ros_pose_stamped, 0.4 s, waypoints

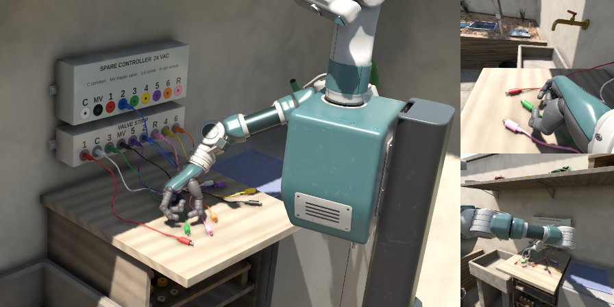R 439 -199 20, -35 31 -88, 67 74 0, 11, tips 17 28 106, 17 66 108, 6 43 74, -10 41 66, -21 39 59. Base. Camera -255 1251 864, 35 -86 -38, -91 -41 9
pose: {position: {x: 0.4395, y: -0.1988, z: 0.0197}, orientation: {x: -0.348, y: -0.906, z: -0.087, w: 0.224}}
gripper: {position: 0.0110}
thumb: {thumb_x: 0.0173, thumb_y: 0.0285, thumb_z: 0.1065}
index: {index_x: 0.0174, index_y: 0.0657, index_z: 0.1080}
middle: {middle_x: 0.0058, middle_y: 0.0432, middle_z: 0.0736}
ring: {ring_x: -0.0096, ring_y: 0.0407, ring_z: 0.0663}
little: {little_x: -0.0214, little_y: 0.0392, little_z: 0.0593}
base: {forward: 0.0000, left: 0.0000, turn_left: 0.000}

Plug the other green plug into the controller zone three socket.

pose: {position: {x: 0.4249, y: -0.1911, z: 0.0047}, orientation: {x: -0.366, y: -0.899, z: -0.092, w: 0.223}}
gripper: {position: 0.0111}
thumb: {thumb_x: 0.0174, thumb_y: 0.0286, thumb_z: 0.1065}
index: {index_x: 0.0173, index_y: 0.0655, index_z: 0.1079}
middle: {middle_x: 0.0058, middle_y: 0.0433, middle_z: 0.0738}
ring: {ring_x: -0.0097, ring_y: 0.0407, ring_z: 0.0665}
little: {little_x: -0.0217, little_y: 0.0394, little_z: 0.0589}
